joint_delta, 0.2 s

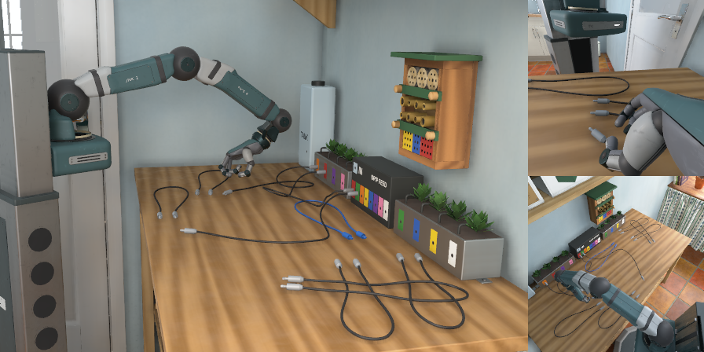R joints 21 67 59 100 -126, 489 -204 43, -48 -34 -81, -47 88 -8, 9, tips 18 30 106, 18 65 107, 6 43 75. Torso joints 649. Base. Camera -735 -1617 479, 67 71 -22, 73 -69 2

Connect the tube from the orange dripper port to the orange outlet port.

R490514505502436501t500500500i500500500m500500500 B500500500
